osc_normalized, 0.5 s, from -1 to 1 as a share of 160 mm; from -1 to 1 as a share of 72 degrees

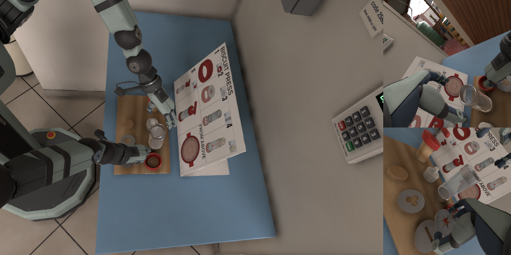R 522 72 42, 0 0 -100, 73 69 0, 32, tips 13 9 94, 13 69 94, 5 38 53, -8 35 47. L 554 179 189, 7 -5 -100, -96 26 -8, 74, tips 13 4 104, 20 -82 105, 5 -83 105, -8 -33 55. Base. Camera 650 -200 917, 1 48 -88, 91 35 20

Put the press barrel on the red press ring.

[0.341, 0.100, 0.002, 0.000, 0.000, -0.054, 0.58, 0.000, 0.000, 0.000, 0.000, 0.000, 0.000, 0.000, 0.000, 0.000, 0.000, 0.006, 0.001, 0.015, -0.066, -0.183, 0.031, 0.052, 0.100, -0.85, 0.000, 0.000, 0.000, 0.000, 0.000, 0.000, 0.000, 0.000, 0.000, 0.000, 0.000, 0.000, 0.000, 0.000, 0.000]
